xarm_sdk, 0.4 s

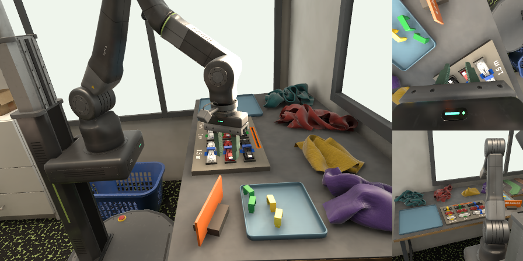R 522 -227 76, 0 0 -100, -86 51 0, 38. Base. Camera 510 -841 433, -10 90 -41, 99 6 -11
arm.set_servo_cartesian([522.3, -226.6, 75.8, 180.0, 0.0, -120.4])
arm.set_gripper_position(293)
base.move(0.0, 0.0, 0.0)

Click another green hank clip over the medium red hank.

arm.set_servo_cartesian([551.5, -287.1, 75.2, 180.1, -0.2, -137.0])
base.move(-0.1, 0.0, 0.0)
